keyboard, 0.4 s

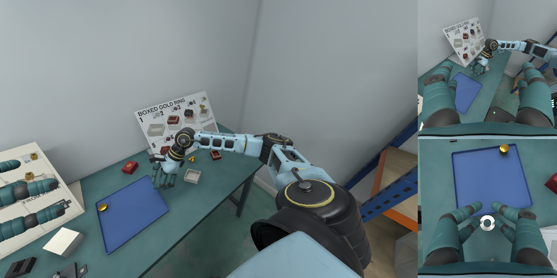R -196 481 321, -52 79 -31, -52 -1 86, 13, tips 19 -16 129, 19 14 129, -19 21 131, -19 -21 131. L -253 173 108, 43 39 81, 90 -18 -39, 112, tips 19 66 131, 19 -66 131, -19 -66 131, -19 66 131. Base. Camera 564, 0 63 78, 100 0 0

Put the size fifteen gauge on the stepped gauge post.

R> d77 r17 w56 e14 L> d1
